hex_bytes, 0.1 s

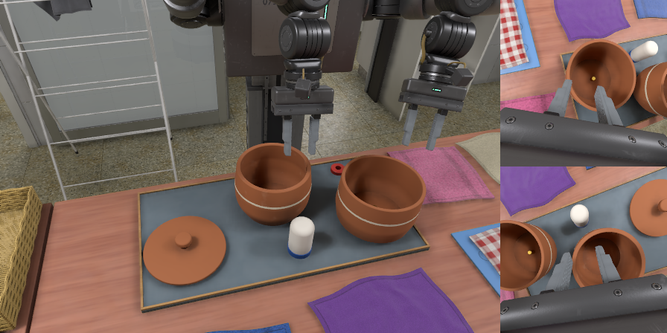R 97 481 582, 0 93 -36, -99 -4 -10, 38. L 344 488 610, -18 86 -49, -97 -7 23, 38. Base. Camera 1572, 0 67 74, 100 0 0

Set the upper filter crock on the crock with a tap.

7E06E584C800800800A717DA7D383F89179D761A79800800800
